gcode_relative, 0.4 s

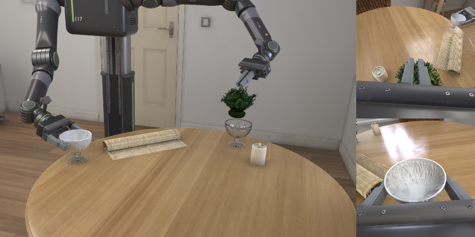R 570 135 74, 16 93 -34, 98 -17 0, 102. L 271 660 254, 75 -43 -50, -50 -87 0, 6. Camera 1533 721 548, -92 -22 -34, -24 97 3

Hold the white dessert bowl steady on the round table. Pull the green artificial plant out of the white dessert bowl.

T1 G91 G1 X-0.2 Y0.1 Z0.2 A0.0 B0.0 C0.0 S99.3
T2 G91 G1 X3.5 Y6.7 Z-39.9 A0.1 B-0.6 C0.0 S5.1
